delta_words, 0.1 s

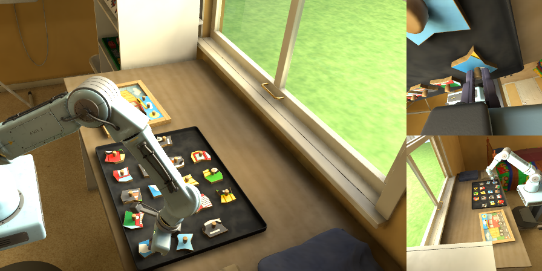R -77 897 666, -40 91 2, -2 1 -100, 13. Base. Camera 1689, 4 61 79, 100 -7 0

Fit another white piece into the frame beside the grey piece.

R up 5 close 4 B500500500
